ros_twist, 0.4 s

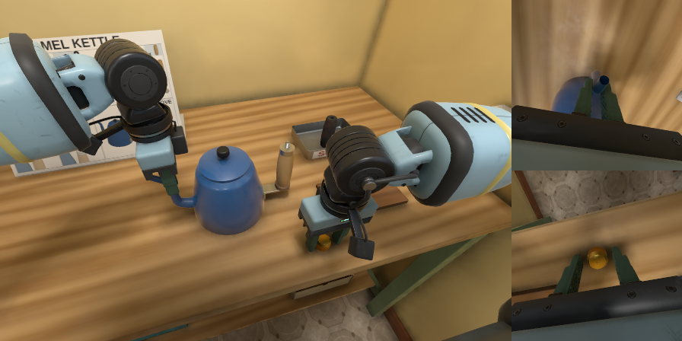R 405 -205 816, 0 1 -100, -2 100 1, 46. L 545 57 900, -1 0 -100, 100 6 -1, 14. Camera 217 -21 1235, 68 -18 -71, -25 -97 0

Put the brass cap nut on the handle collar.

right_twist: {linear: {x: 0.000, y: 0.000, z: 0.000}, angular: {x: 0.00, y: 0.00, z: 0.00}}
right_gripper: {position: 0.000}
left_twist: {linear: {x: 0.000, y: 0.000, z: 0.000}, angular: {x: 0.00, y: 0.00, z: 0.00}}
left_gripper: {position: 0.009}
